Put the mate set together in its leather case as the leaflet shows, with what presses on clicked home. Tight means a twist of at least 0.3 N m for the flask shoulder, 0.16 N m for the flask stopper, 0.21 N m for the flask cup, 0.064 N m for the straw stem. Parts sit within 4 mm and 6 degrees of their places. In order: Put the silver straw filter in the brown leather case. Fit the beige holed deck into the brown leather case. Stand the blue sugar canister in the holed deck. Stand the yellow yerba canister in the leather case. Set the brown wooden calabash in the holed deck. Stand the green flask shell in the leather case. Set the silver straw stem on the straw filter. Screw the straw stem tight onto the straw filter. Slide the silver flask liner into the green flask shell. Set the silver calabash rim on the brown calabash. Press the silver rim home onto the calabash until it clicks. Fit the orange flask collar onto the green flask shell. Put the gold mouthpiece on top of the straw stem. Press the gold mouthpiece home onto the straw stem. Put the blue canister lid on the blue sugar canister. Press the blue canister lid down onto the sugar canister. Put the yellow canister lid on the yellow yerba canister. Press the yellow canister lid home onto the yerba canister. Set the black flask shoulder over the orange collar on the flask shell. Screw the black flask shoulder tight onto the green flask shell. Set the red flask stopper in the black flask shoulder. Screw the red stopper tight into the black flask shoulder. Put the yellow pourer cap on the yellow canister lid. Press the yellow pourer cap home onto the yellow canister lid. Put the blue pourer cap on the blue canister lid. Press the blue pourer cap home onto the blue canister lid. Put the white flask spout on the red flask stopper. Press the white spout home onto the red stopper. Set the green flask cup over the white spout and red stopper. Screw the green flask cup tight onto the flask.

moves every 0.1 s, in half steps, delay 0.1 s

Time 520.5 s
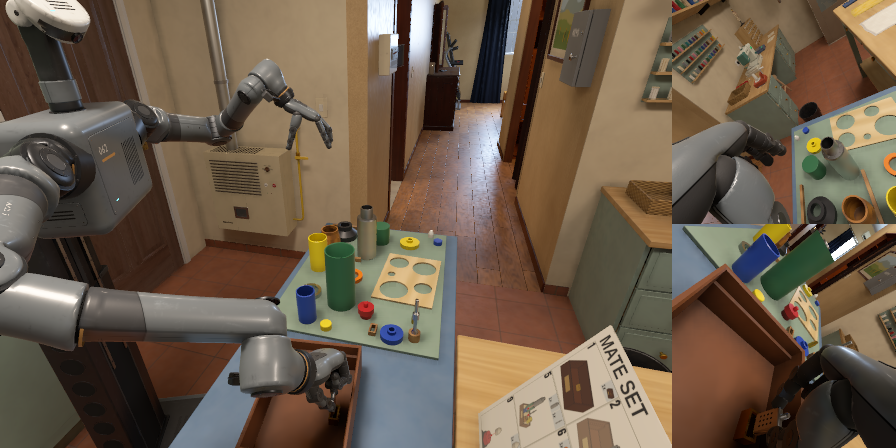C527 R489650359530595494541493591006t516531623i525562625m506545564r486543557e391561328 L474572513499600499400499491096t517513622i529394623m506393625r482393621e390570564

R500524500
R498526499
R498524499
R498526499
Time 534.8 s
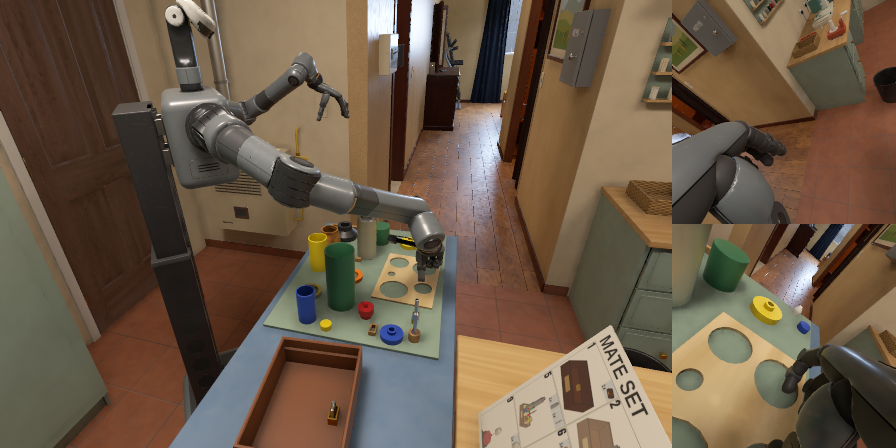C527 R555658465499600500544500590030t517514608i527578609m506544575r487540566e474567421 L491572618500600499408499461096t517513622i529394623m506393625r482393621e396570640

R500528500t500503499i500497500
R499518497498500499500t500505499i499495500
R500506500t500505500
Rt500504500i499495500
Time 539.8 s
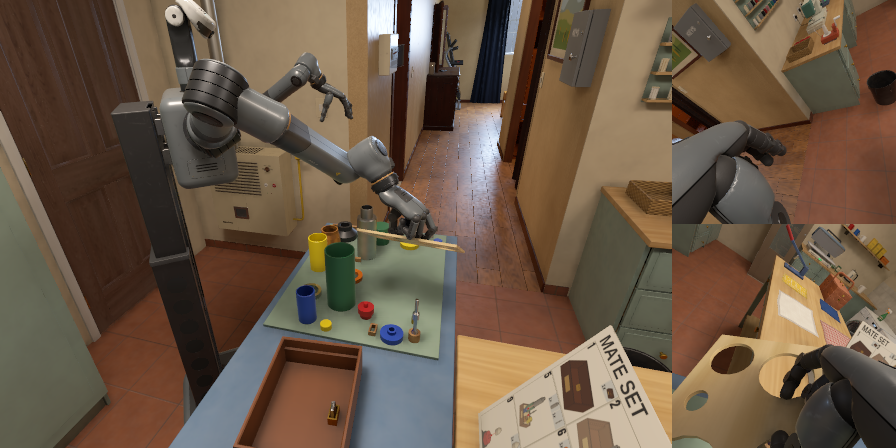C527 R532609427499600500578500437019t517522609i526570610m506545564r486542557e438520403 L498573610500600499405499467096t517513622i529394623m506393625r482393621e408570637

R498500495 L501498494 B497500434
B496500429
R497498501 B496500427
B497500430
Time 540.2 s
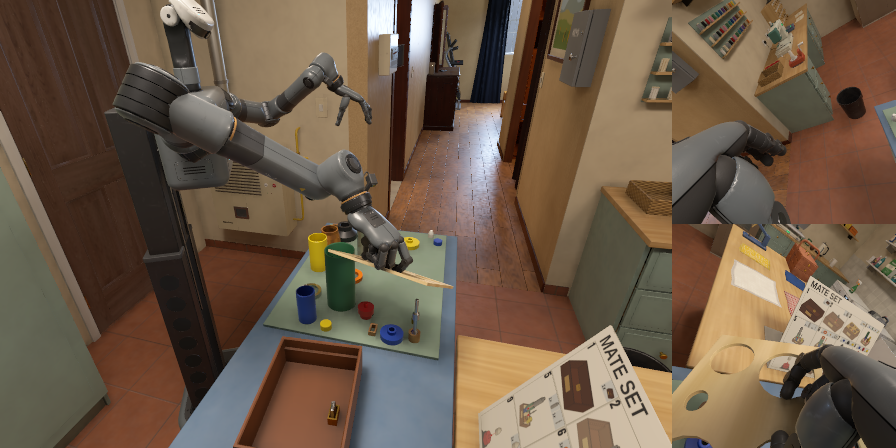C527 R510610397499600500564501423019t517522609i526570610m506545564r486542557e412520393 L515572583499600499401499487096t517513622i529394623m506393625r482393621e432570629

B497500435
B497500442
B498500452
R501498503 B499500466
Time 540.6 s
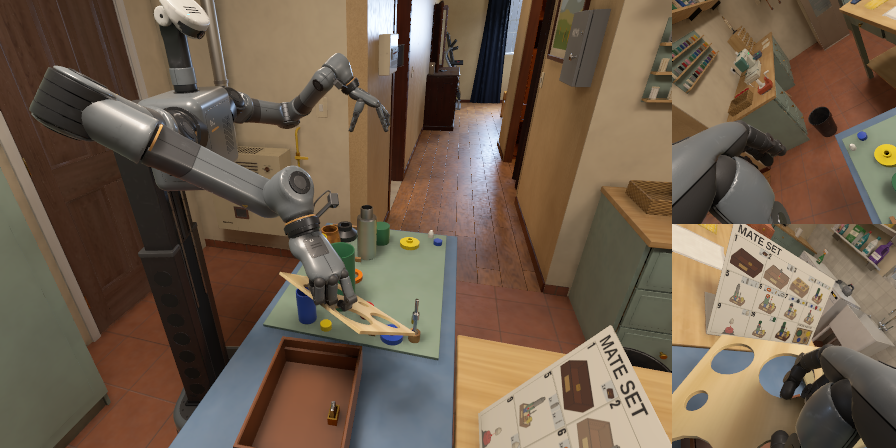C527 R484610374499600500548501412019t517522609i526570610m506545564r486542557e389520389 L524572555499600500400499507096t517513622i529394623m506393625r482393621e451570617

L500500504 B499500481
R505498504
R504498506 L499500506
hold
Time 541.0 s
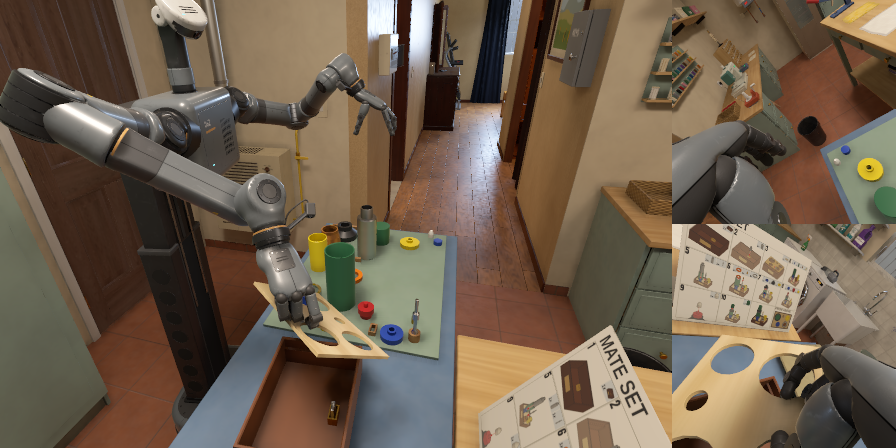C527 R477610369499600500543501410019t517522609i526570610m506545564r486542557e384520389 L526572548499600500401499512096t517513622i529394623m506393625r482393621e455570615

hold
hold
hold
R499518502501514498500
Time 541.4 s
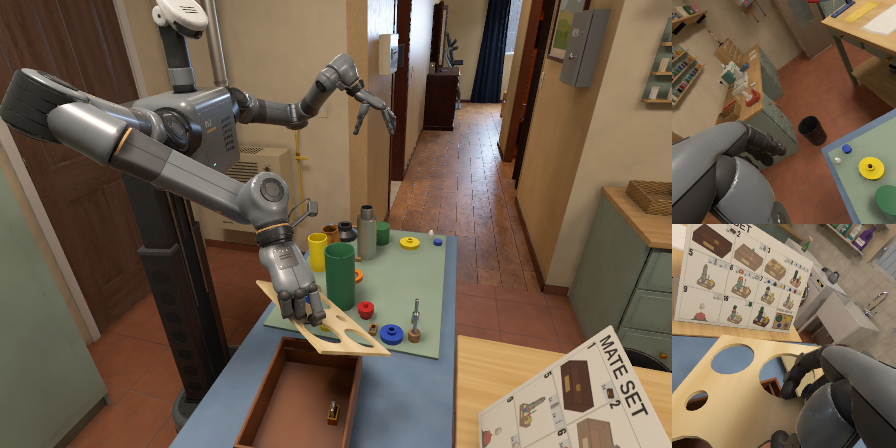C527 R477610370499600500543501410019t517522609i526570610m506545564r486542557e385520389 L526572549499600499401499512096t517513622i529394623m506393625r482393621e454570615

R500540504501532498500
R500568504503550499500
R501590503503564497500
R500600504503570497500
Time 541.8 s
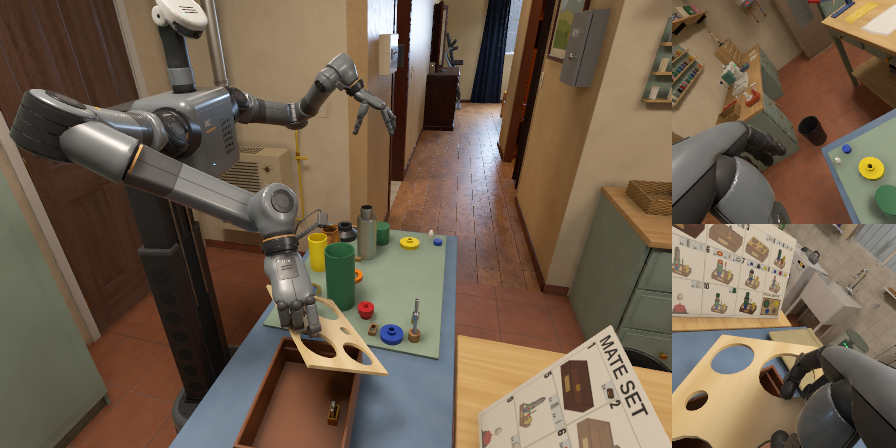C527 R477621371501600502515502401019t517522609i526570610m506545564r486542557e392536383 L526572549499600499401499512096t517513622i529394623m506393625r482393621e454570615

R499596506502570496500
R499578506502556496500
R499554506501538498500
R498526504500518500500
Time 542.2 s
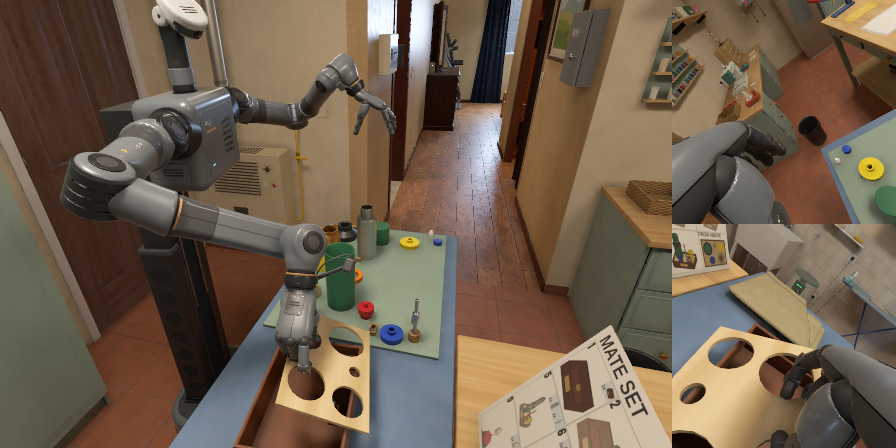C527 R478640371504600503469504405019t517522609i526570610m506545564r486542557e402555383 L526572549499600499401499512096t517513622i529394623m506393625r482393621e454570615

R499508502
R500500500500500500500
hold
R498498499
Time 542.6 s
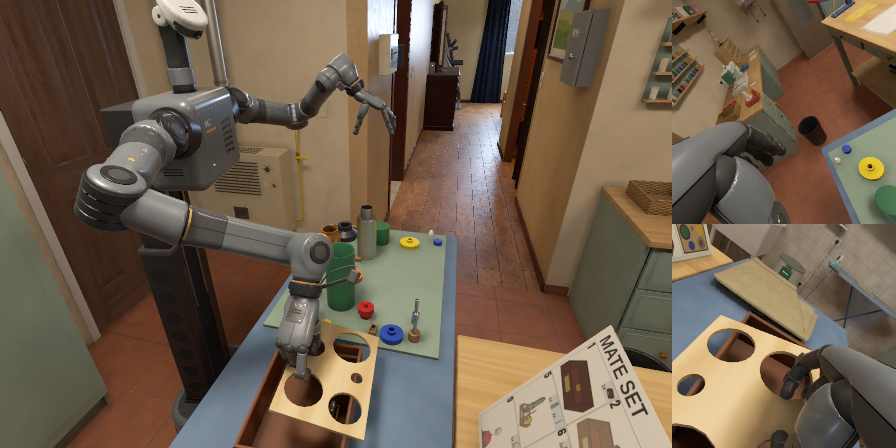C527 R478642372505600502464504407019t517522609i526570610m506545564r486542557e402556383 L526572549499600499401499512096t517513622i529394623m506393625r482393621e454570615

R493490497499500497500
R481484489497500492500
R453492468496498476500
R432506456494496464500
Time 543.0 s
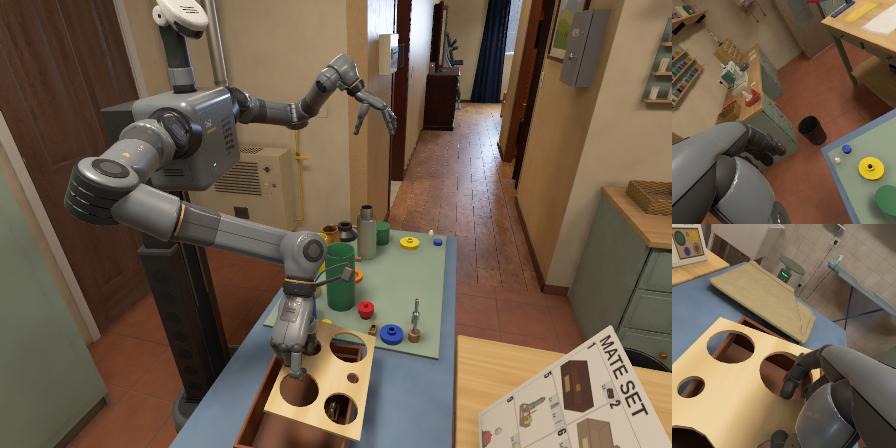C527 R473640368513599500465505406019t517522609i526570610m506545564r486542557e396548382 L526573549499600499401499512096t517513622i529394623m506393625r482393621e454570615

R444516468495496472500
R472520485500498487500
R494514495500500496500
hold
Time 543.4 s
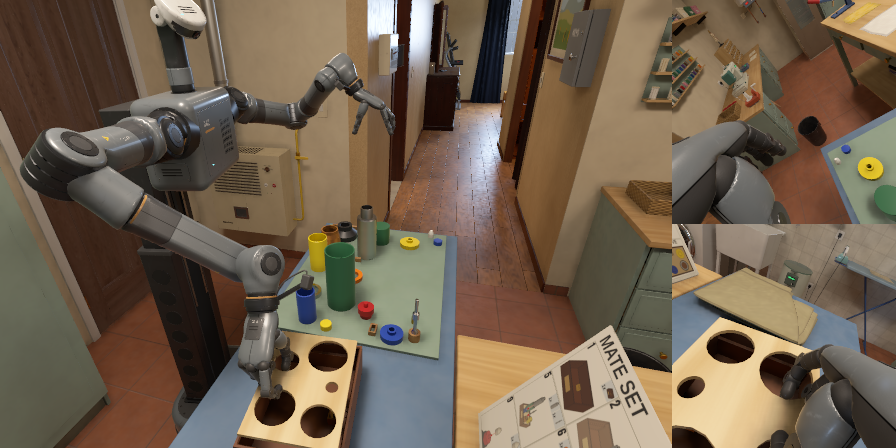C527 R465644364527596499468508406018t517522609i526570610m506545564r486542557e390541383 L525572549499600499401499512096t517513622i529394623m506393625r482393621e454570615

hold
hold
R496498500
hold
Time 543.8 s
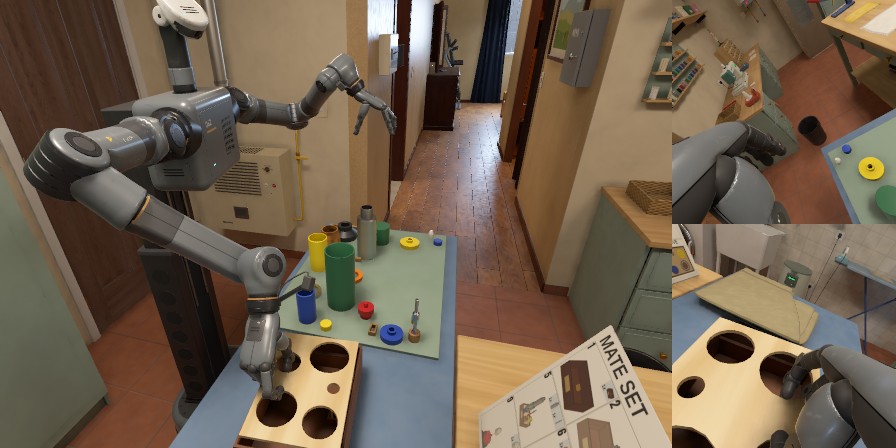C527 R466644364527596499467508406018t517522609i526570610m506545564r486542557e390541383 L526572549499600499401499512096t517513622i529394623m506393625r482393621e454570615

hold
R500500500
hold
R498498499
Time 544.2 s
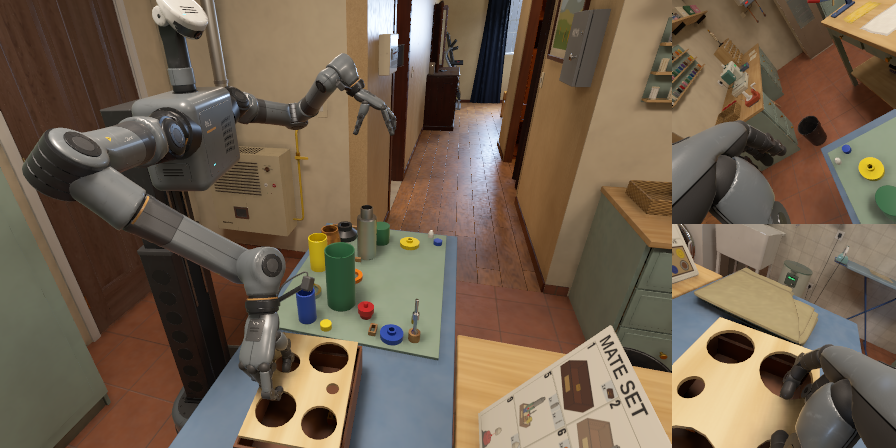C527 R466644364526596499467508406018t517522609i526570610m506545564r486542557e390541383 L526572549499600499401499512096t517513622i529394623m506393625r482393621e454570615

hold
hold
R500508500499502497500
R499518502501502494500
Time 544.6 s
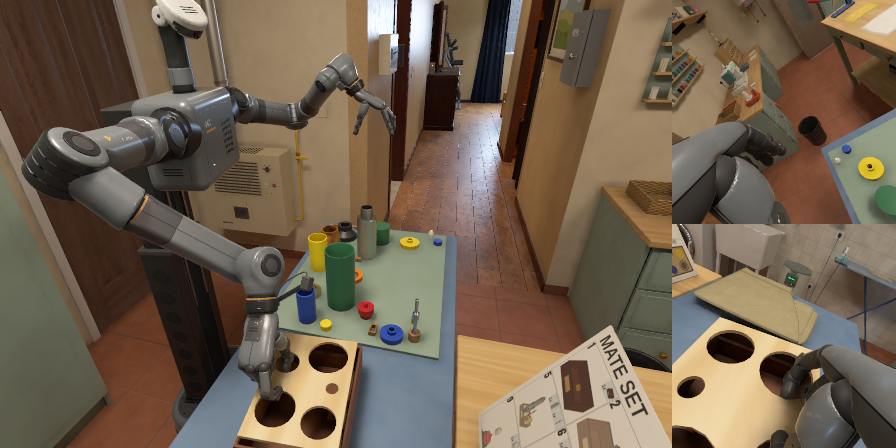C527 R465644364527596498467508406018t517522609i526570610m506545564r486542557e390541383 L526572549499600499401499512096t517513622i529394623m506393625r482393621e454570615

R499526502
R500528500
R500526500
R499526502
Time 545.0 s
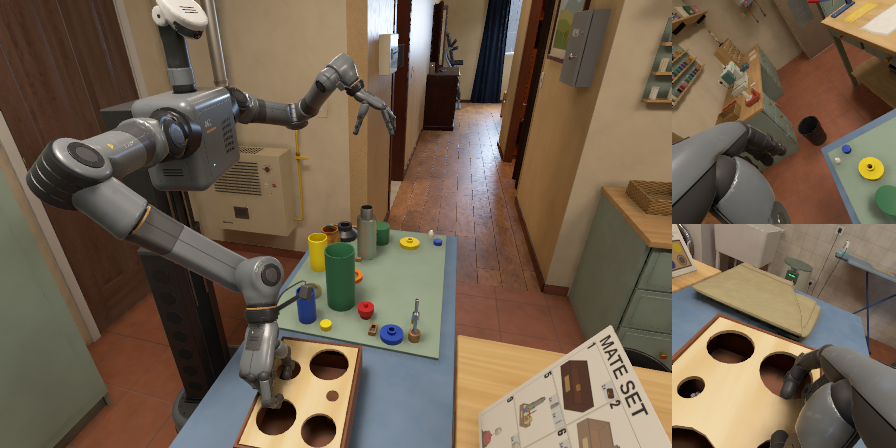C527 R465650364529596499467509406019t517522609i526570610m506545564r486542557e390546382 L526572549499600499401499512096t517513622i529394623m506393625r482393621e454570615

R500520500
R499516502
R499518502
hold
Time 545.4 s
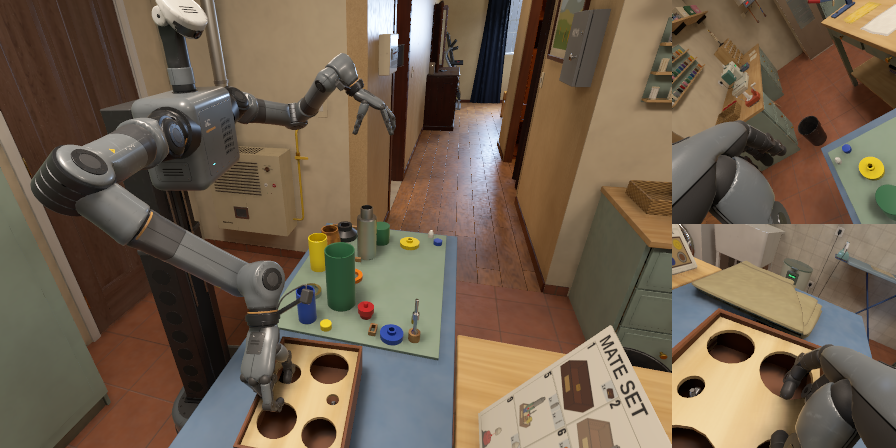C527 R465651364528596498467507406019t517522609i526570610m506545564r487542556e390548382 L525572550499600499401500512096t517513622i529394623m506393625r482393621e454570615

hold
R500508500501502498500
R500498500
R500482500499500497500
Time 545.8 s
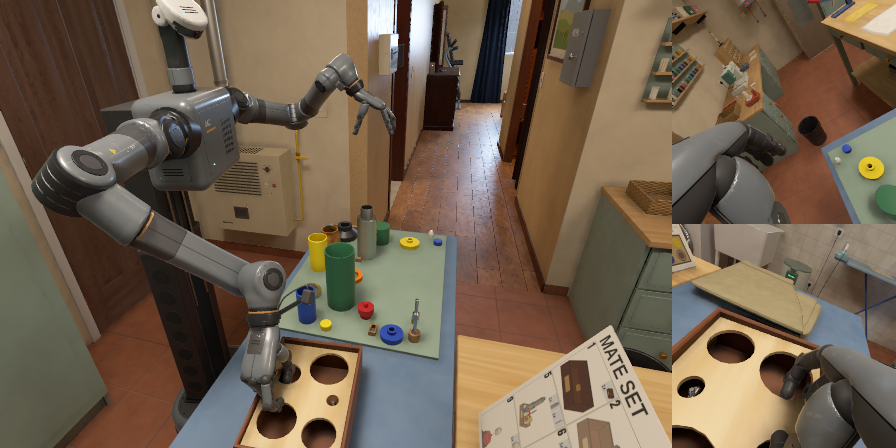C527 R465651364527596498467507406019t517522609i526570610m506545564r487542556e391548382 L526572549499600499401499512096t517513622i529394623m506393625r482393621e454570615

R502466501
R509450509
R522444519501500498500
R546458534
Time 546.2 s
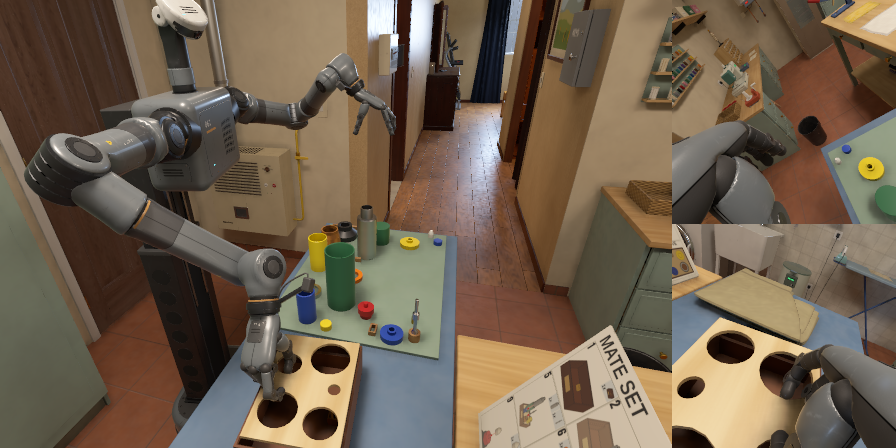C527 R468642365529596498467508406018t517522609i526570610m506545564r487542557e390542383 L525572549499600499401499512096t517513622i529394623m506393625r482393621e454570615

R562476543e528532497
R547498532503502499500e525534498
R524512515e516524499
R506510507500500500500
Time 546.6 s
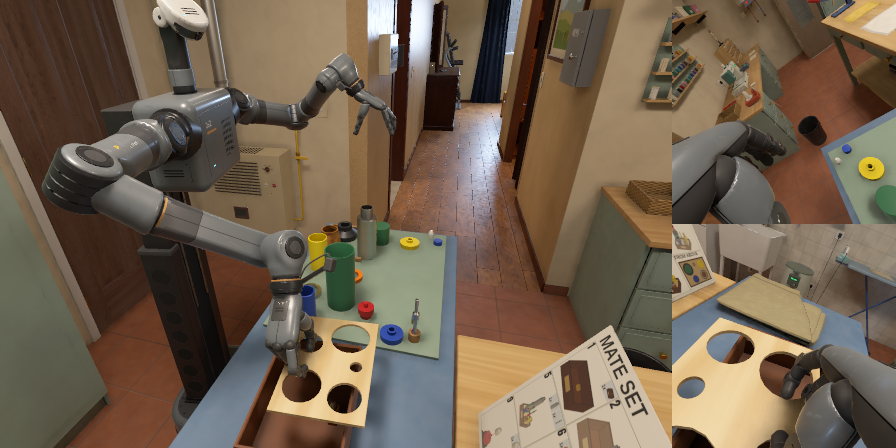C527 R478640372529596498466509406018t517522609i526570610m506545564r486542557e395548382 L526572549499600499401499512096t517513622i529394623m506393625r482393621e454570615

hold
hold
hold
hold
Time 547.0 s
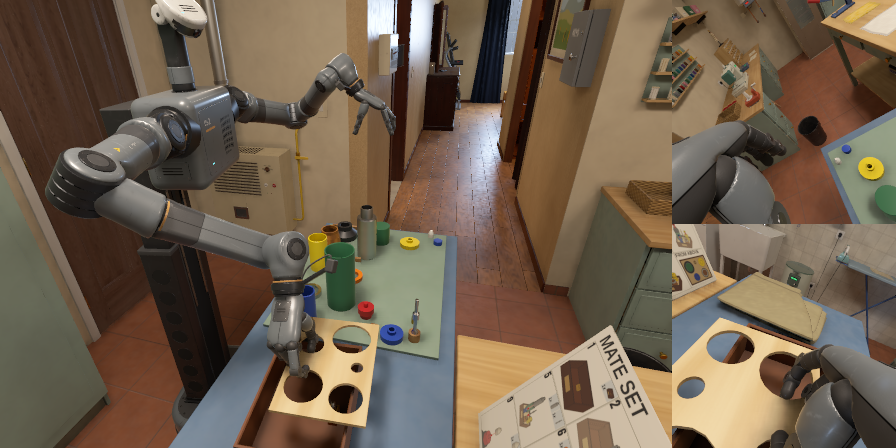C527 R477641372529596498466508406018t517522609i526570610m506545564r486542557e395549382 L525572549499600499401499512096t517513622i529394623m506393625r482393621e454569615

hold
R501500498
R503500499
hold
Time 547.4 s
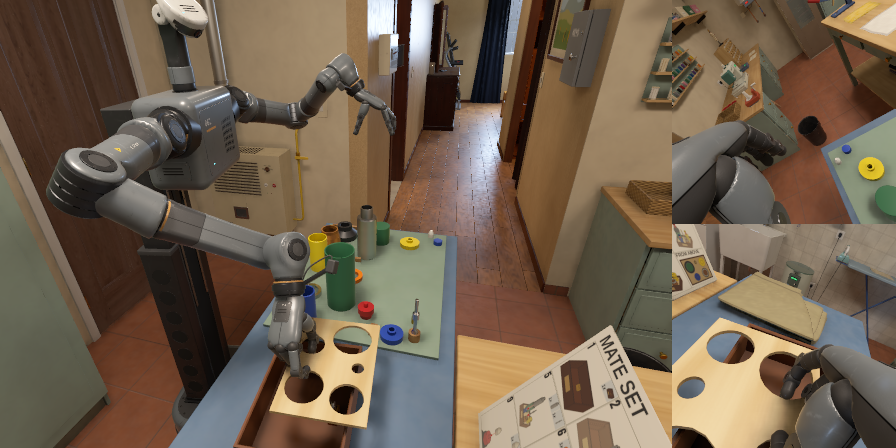C527 R478641372529596498466508406018t517522609i526570610m506545564r486542557e395549382 L526572549499600499401499512096t517513622i529394623m506393625r482393621e454569615

hold
hold
R493490497
R480484486
R453494468499500497500
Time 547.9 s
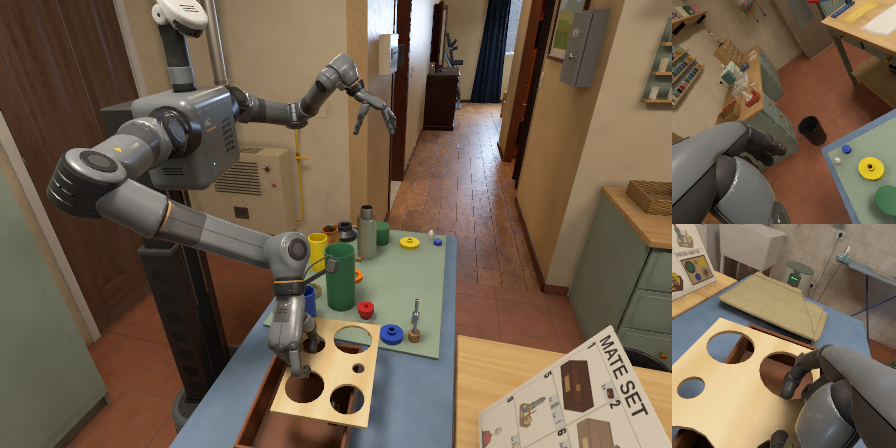C527 R477640372529596498466508406018t517522609i526570610m506545564r487542557e394546382 L526572549499600499401499512096t517513622i529394623m506393625r482393621e454569615

R432510456
R446522464
R473526481
R493516492
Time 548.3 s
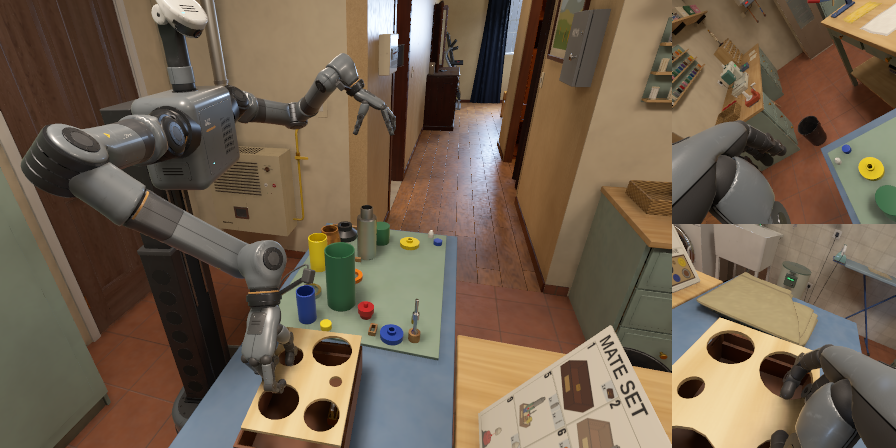C527 R466643364530595498466509406018t517522609i526570610m506545564r487542557e389540383 L525572549499600499401499512096t517513622i529394623m506393625r482393621e454569615

hold
hold
hold
hold
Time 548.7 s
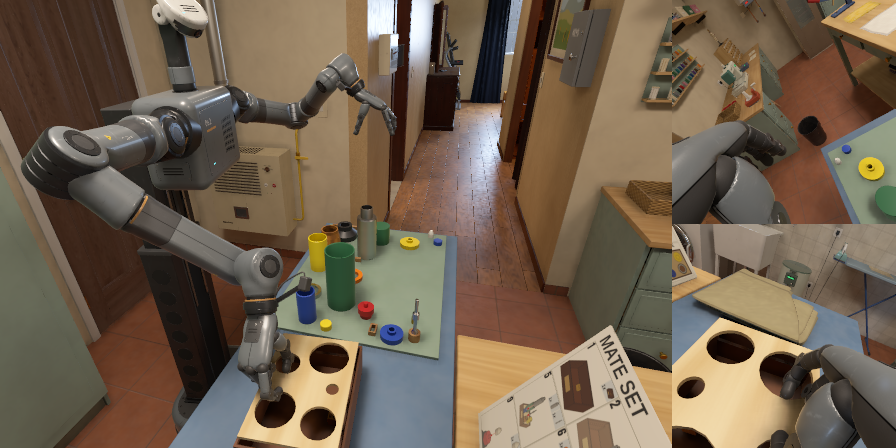C527 R465644364530596498466508406018t517522609i526570610m506545564r486542557e389540383 L526572549499600499401499512096t517513622i529394623m506393625r482393621e454569615

hold
R502510501501500498500
R501518503
R499524502
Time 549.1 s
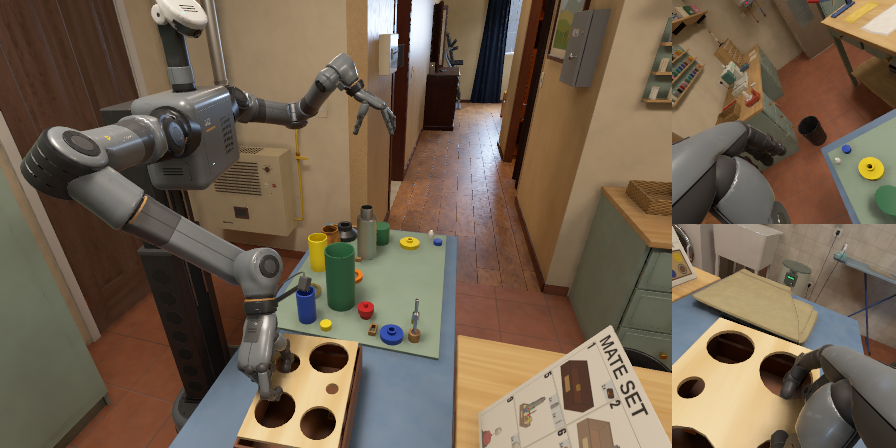C527 R466645364530595498466509406018t517522609i526570610m506545564r486542557e390542382 L526572549499600499401499512096t517513622i529394623m506393625r482393621e454569615

R498526499
R498526499
R499526502
R500520500
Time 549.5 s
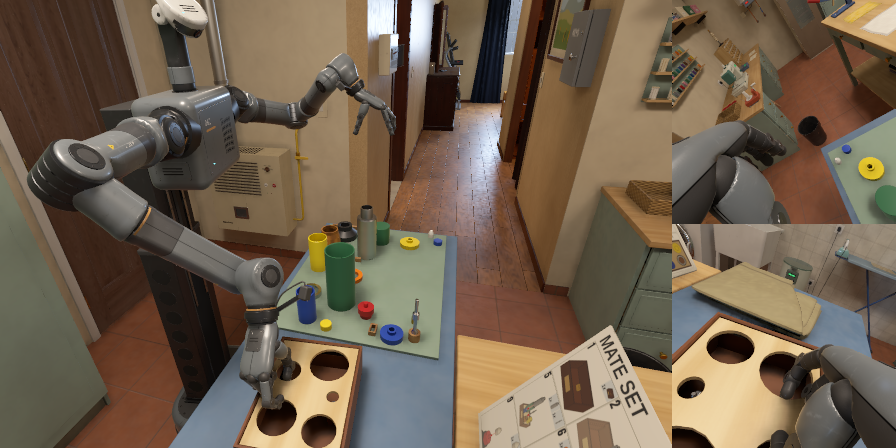C527 R465650364530595498466509406018t517522609i526570610m506545564r487542557e390546382 L526572549499600499401499512096t517513622i529394623m506393625r482393621e454569615

R501520503
hold
Rt504527487i498474484r500501500
hold
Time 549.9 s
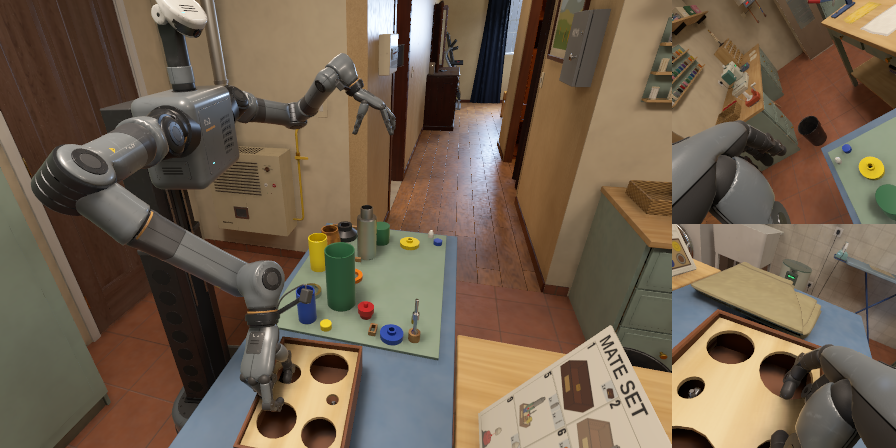C527 R465651364529596497466507406018t517522609i526570610m506545564r487542556e391548382 L525572550499600499401500512096t517513622i529394623m506393625r482393621e454569615

hold
R499510502501500498500
R500504500501500503500
R503502499502500510500
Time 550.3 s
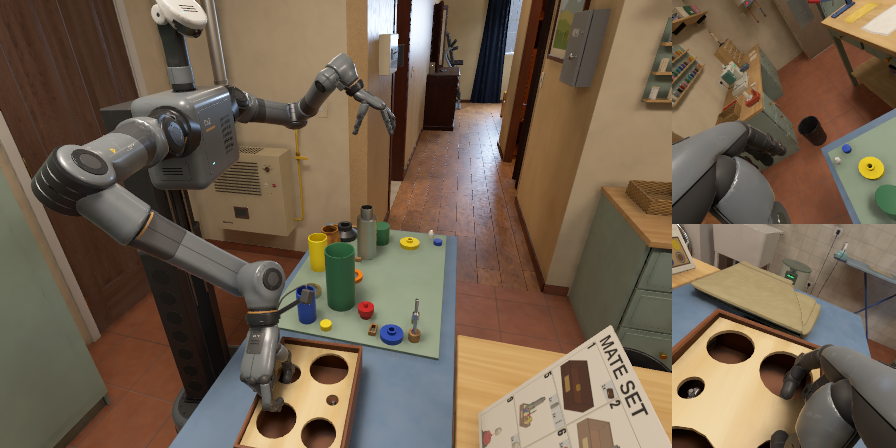C527 R465651364528596497466507406019t517522609i526570610m506545564r486543556e391548382 L525572549499600499401499512096t517513622i529394623m506393625r482393621e454569615

R502502501503500517500
R502502501504500520500
R502502501503500521500
R504504502504500520500
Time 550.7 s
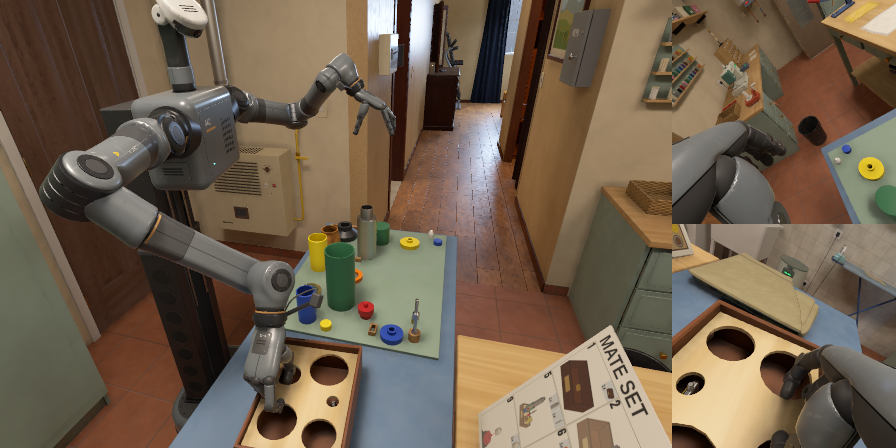C527 R465652364517599500465506406018t516523609i526570610m506545564r486543556e393550382 L526572549499600499401499512096t517513622i529394623m506393625r482393621e454569615

R502506501503500517500
R503506503502500510500t503521490i498478487
R499504502500500504500t502512497i499488497
Rt498486506i500506507m500499511r500497511
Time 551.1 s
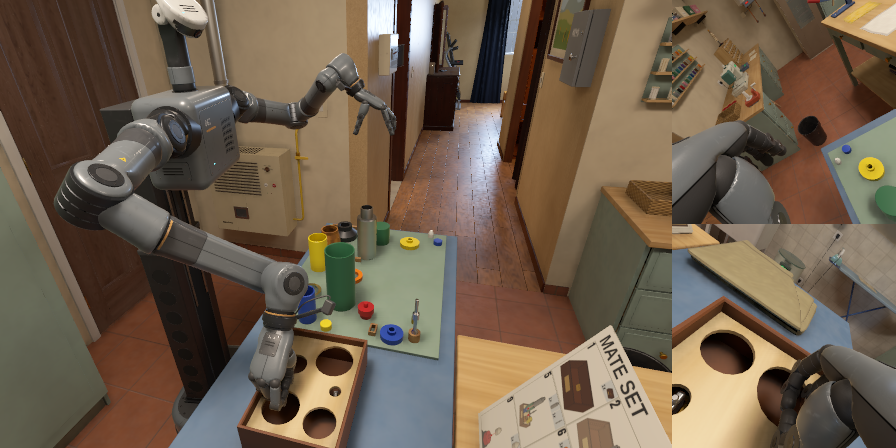C527 R465653364505600502465504407000t519540602i525553602m506545564r486543556e397555382 L526572549499600499401499512096t517513622i529394623m506393625r482393621e454569615

R500500500t499491505i500501506
Rt499493503i500500504
R500500500m500500503
Rt500502501i500496500
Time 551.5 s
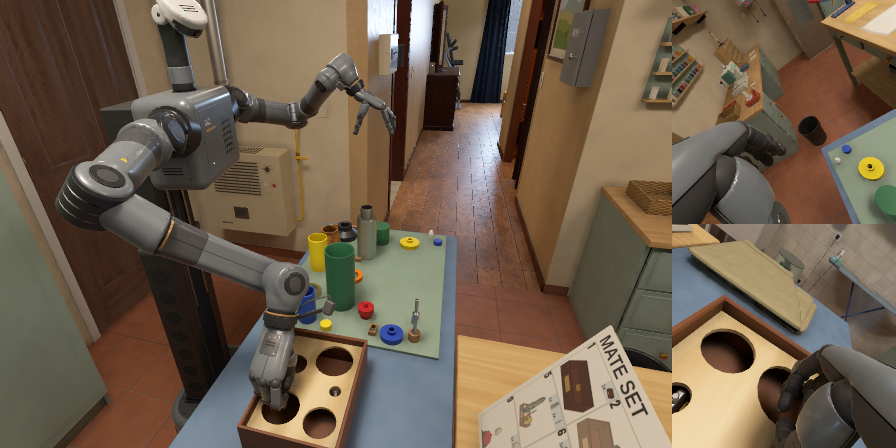C527 R465653364504600502465504406000t518533607i524553609m506544574r487540567e397554382 L526572549499600499401499512096t517513622i529394623m506393625r482393621e454569615

Rt500504501
R500496500t500505501
R498492499t500505501
R499478497t500505500
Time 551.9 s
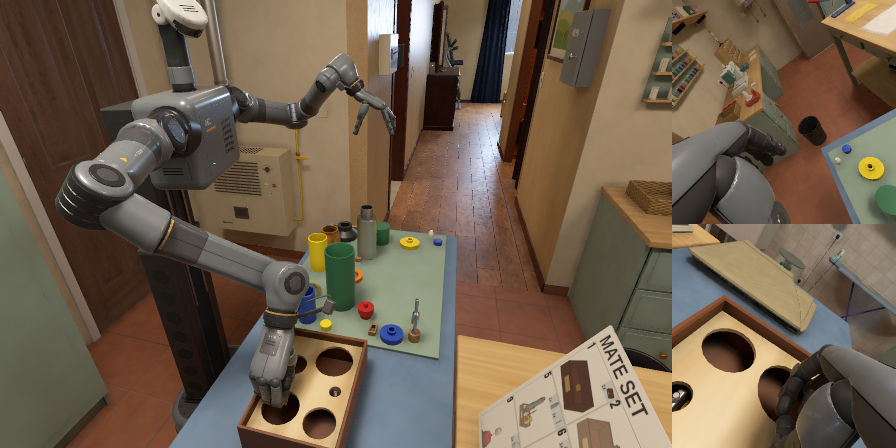C527 R465653364504600502465504406000t518537608i524550609m506544575r487540567e396554382 L526572549499600499401499512096t517513622i529394623m506393625r482393621e454569615

R500464500t500505500
R502452501t500502498i500497498m500500498r500501498
R500448500m500500497r500500497
R499466502m500500497r500500497
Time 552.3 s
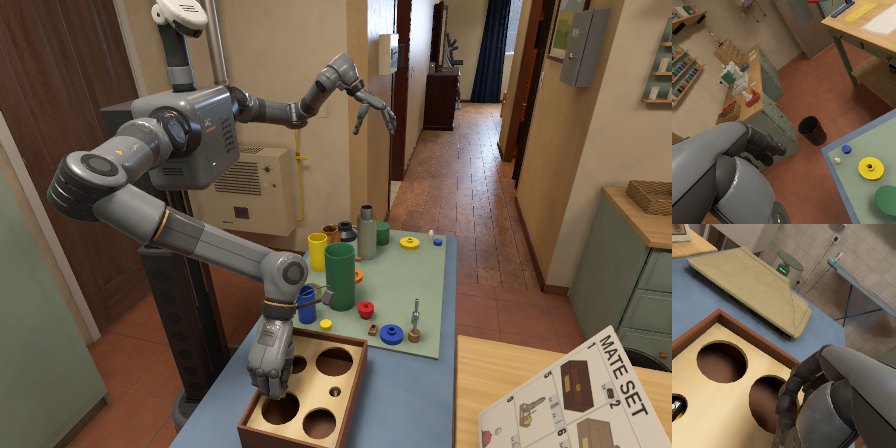C527 R465644364504600502465504406000t517540608i524551609m506544574r487540566e394547382 L526572549499600499401499512096t517513622i529394623m506393625r482393621e454569615

R500488500m500500497r500500497
Rm500500497
Rr500501498
hold
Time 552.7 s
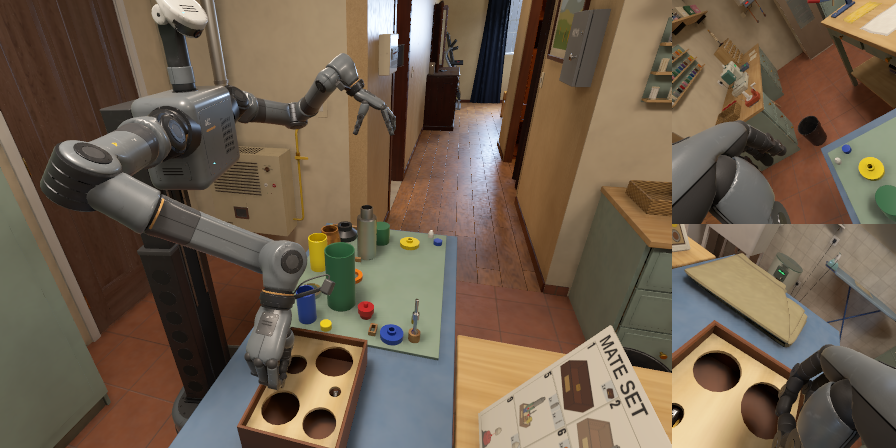C527 R465641364504600502465504406000t517539607i524550609m506544570r487541562e394546382 L526572549499600499401499512096t517513622i529394623m506393625r482393621e454569615

Rt500500503i500501502m500500502
Rt499490511i501517514m500498516
Rt497470516i503537517m500518542r500499502
Rt500458512i504547510m500550550r500499504
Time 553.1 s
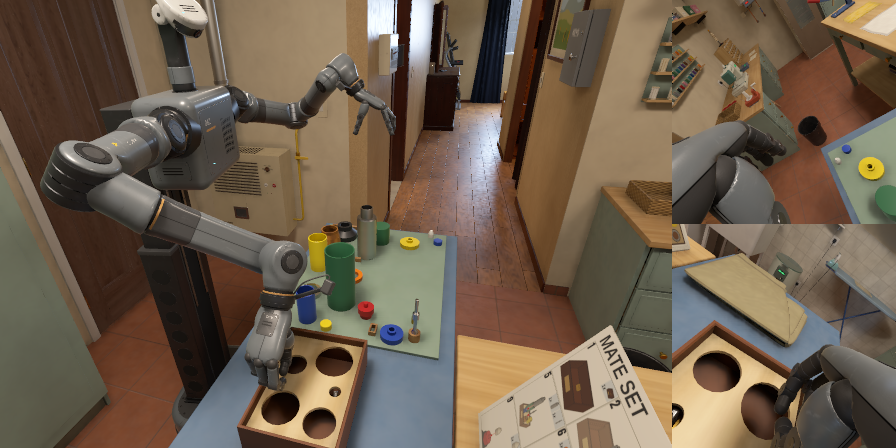C527 R465641364504600502465504406013t516527619i526569623m506544591r487541562e394546382 L526572549499600499401499512096t517513622i529394623m506393625r482393621e454569615

Rt502463504i503535501m500561534r500499505
Rt502477498
Rt501489498i501507498m500520500
Rm500507500
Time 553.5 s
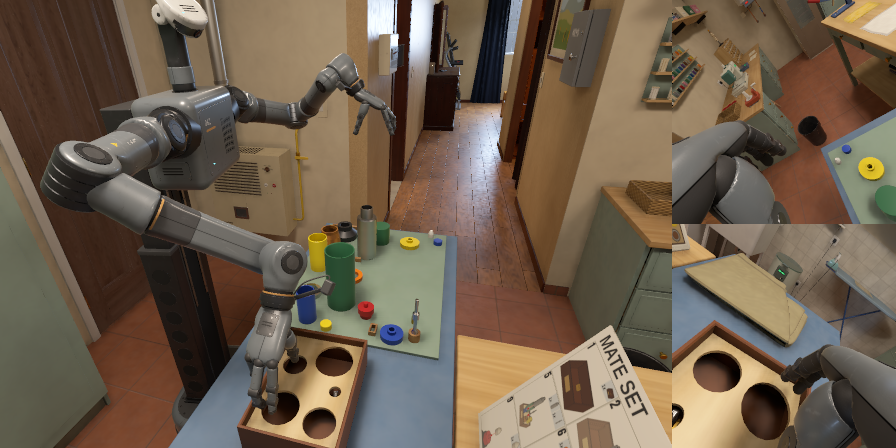C527 R465641364504600502465504406096t517489622i529604624m506604625r487540567e394546382 L526572549499600499401499512096t517513622i529394623m506393625r482393621e454569615

Rm500503500
R500498500
R499488502
R501476507500498500500t500507502i500499501m500499500
R501470518500480500500t500513502i499493501m500493500
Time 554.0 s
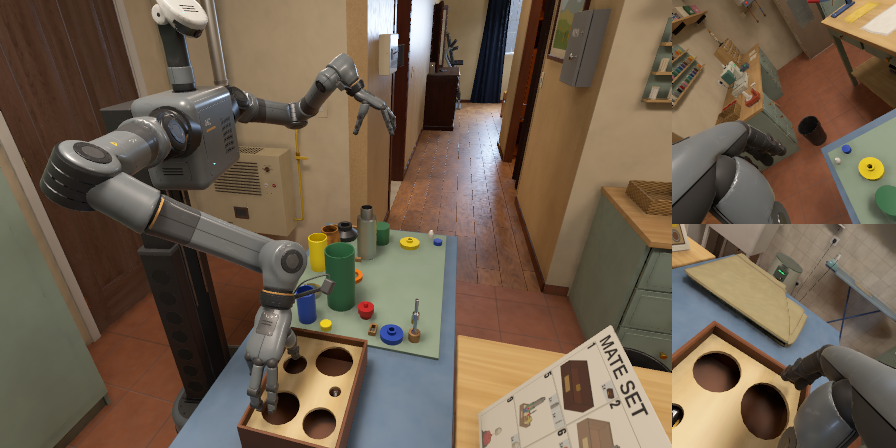C527 R465640364504600502465504406096t517488622i529604624m506607625r487540567e394544382 L526572549499600499401499512096t517513622i529394623m506393625r482393621e454569615

R501470531500458500500t500516501i499488501m500488500
R503474541500442500500t500512500i499488500m500489500
R504480544499432502500t500507500i499490500m500489500
R503486546499428502500i500497500m500490500
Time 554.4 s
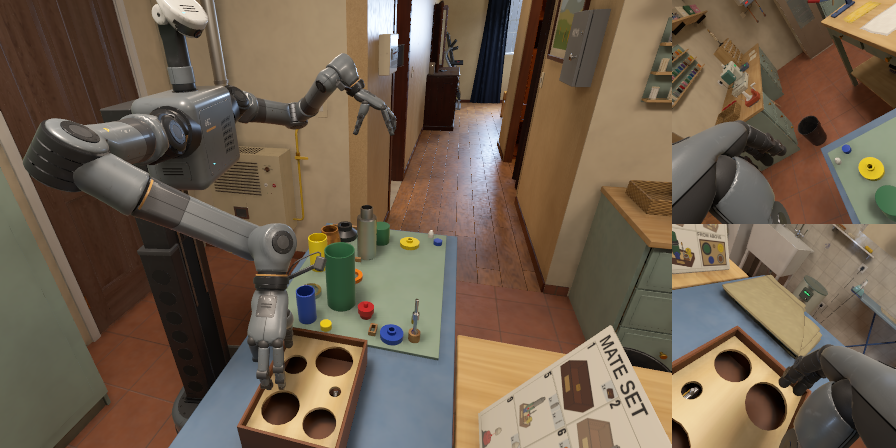C527 R466634371503600503499503400071t517505624i528590625m506595625r487540567e389533384 L526572549499600499401499512096t517513622i529394623m506393625r482393621e454569615

R504490548500428500500i500497500m500495500
R505490551501428498500t500502500i500501500m500500499
R505492551501428498500t500514499i500495500m500496499r500500498
R504492550500428500500t499500500i500498500m500498500r500501500
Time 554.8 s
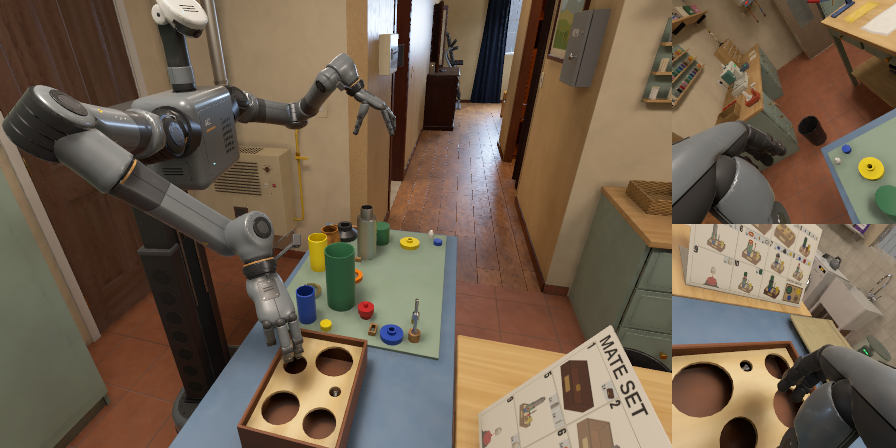C527 R467631382501600504552503415063t517508624i527588625m506588624r487540567e386522388 L526572549499600499401499512096t517513622i529394623m506393625r482393621e454569615

R505492551500426500500t500512499i499492500m500491500r500500499
R505492551500428500500t500494500i500501500m500501501r500500501
R506492549500428500500m500502500
R506492549501428498500t500492500
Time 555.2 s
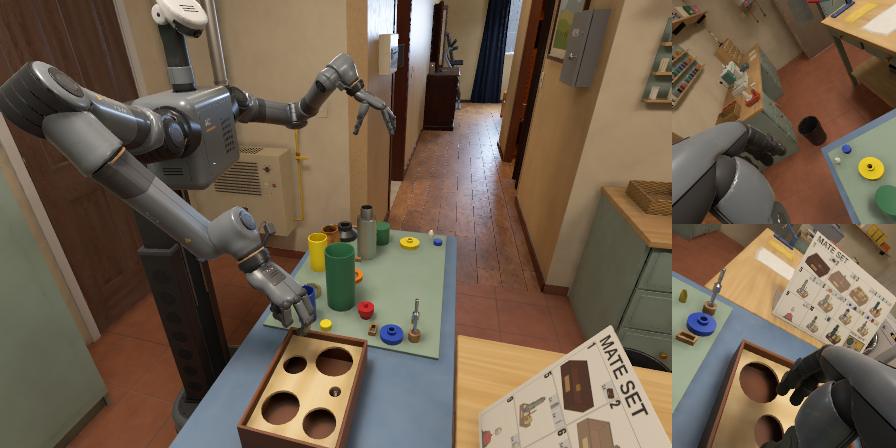C527 R468629394499600503589502455054t517513624i527584625m506584625r487540566e385517390 L526572549499600499401499512096t517513622i529394623m506393625r482393621e454569615

R506492549501428498500
R505494551502428501500
R506494549503428499500
R508492550501428498500
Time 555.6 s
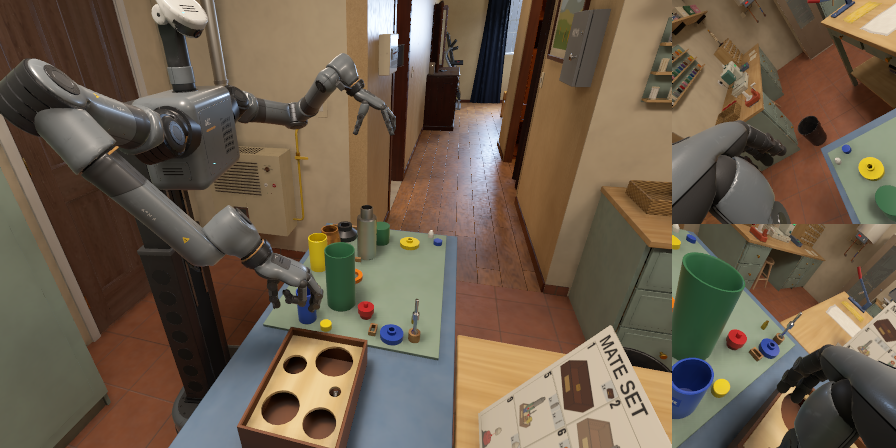C527 R469628404498600502600502503061t517508624i527586625m506586624r487540567e383518390 L526572549499600499401499512096t517513622i529394623m506393625r482393621e454569615

R509492552501426498500
R508494550501428498500
R508494550501428498500
R506498549500428500500
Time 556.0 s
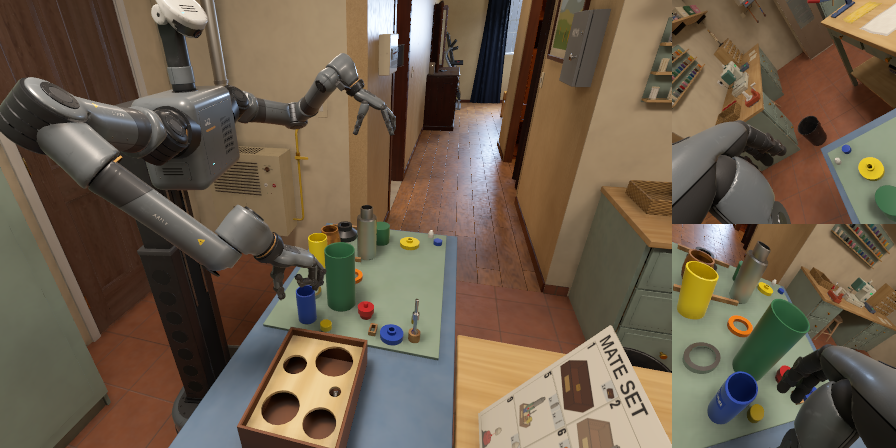C527 R470626416499600501579500561061t517508624i527586625m506586624r487540567e386526386 L526572549499600499401499512096t517513622i529394623m506393625r482393621e454569615

R505502546500428500500
R505508542501436498500
R503516537500446500500
R501522527500466500500
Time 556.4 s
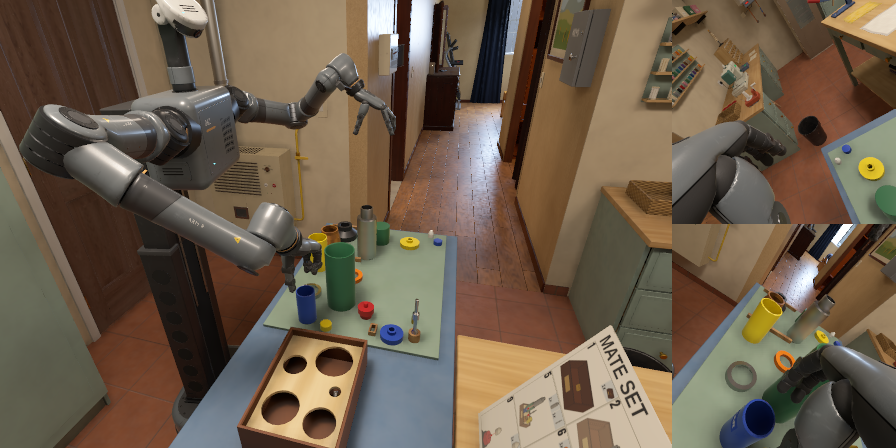C527 R471627425500600501542499591061t517508624i527586625m506586624r487540567e392534384 L526572549499600499401499512096t517513622i529394623m506393625r482393621e454569615

R502524514
R501516507
hold
hold
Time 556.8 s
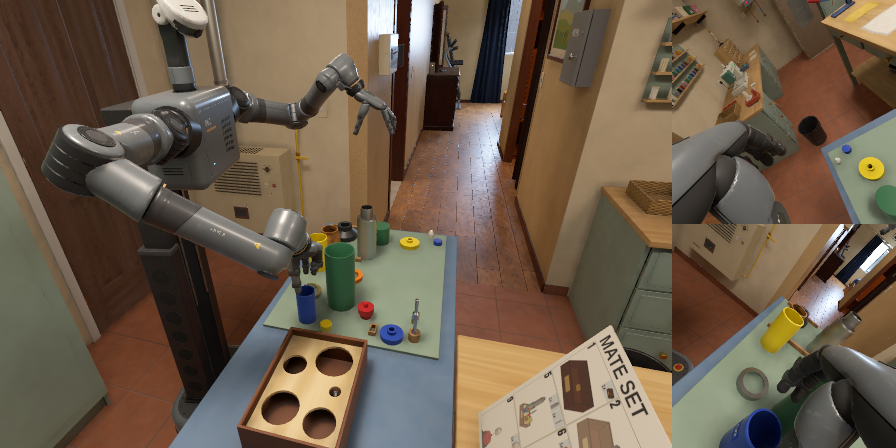C527 R472631429500600501528499596061t517508624i527586625m506586624r487540567e397540383 L526572549499600499401499512096t517513622i529394623m506393625r482393621e454569615

R498500499
hold
R500514500502500501500
R501530498504498500500t500502500m500498500
